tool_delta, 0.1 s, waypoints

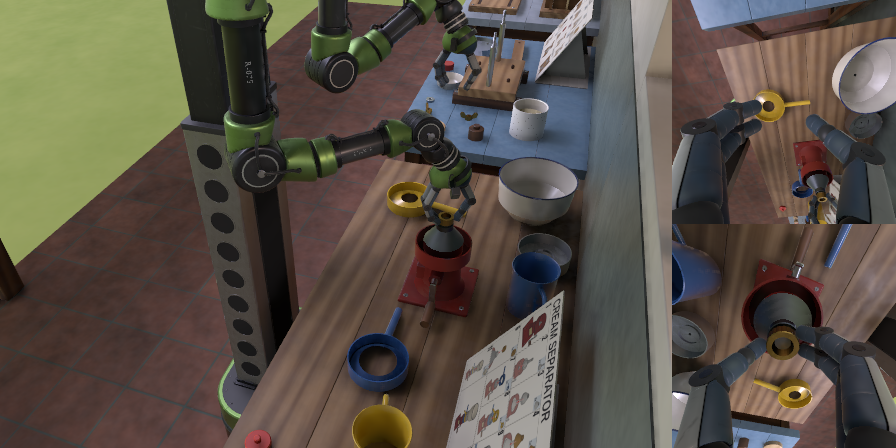R 220 817 1056, -1 100 -1, -100 -1 -8, 31, tips 0 -27 145, 12 21 145, -12 22 146. L 299 690 1480, 0 100 0, 82 1 -57, 48, tips 0 33 145, 12 -32 147, -12 -32 147. Base. Camera 1041, -2 62 79, 100 3 0

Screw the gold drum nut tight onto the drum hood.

R499498500502499492497t500502499i500500501m500499500 L501500500499500501501i500499500m500499500 B500500500
